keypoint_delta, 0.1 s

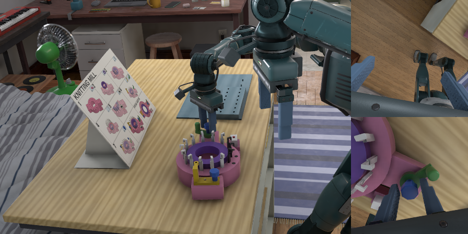R 32 719 1306, 0 100 0, -55 0 84, 34. L 138 413 766, 0 100 0, -11 0 99, 110. Base. Camera 800, -5 46 89, 100 10 0

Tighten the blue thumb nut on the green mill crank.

R500500500505500503496500497 B500500500
